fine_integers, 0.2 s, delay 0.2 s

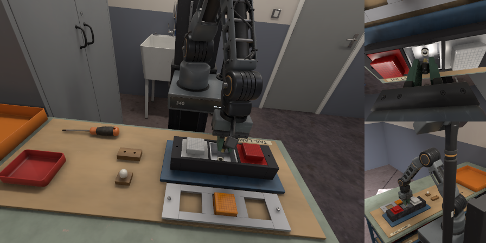R 471 101 101, 0 1 -100, 1 -100 -1, 19. Base. Camera 880 -28 461, -81 0 -58, -7 99 8
47055,10150,10111,-31353,-134,10,1929,0,0,0

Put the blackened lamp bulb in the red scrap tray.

48066,3413,13867,-31441,3,20,0,-5,0,2
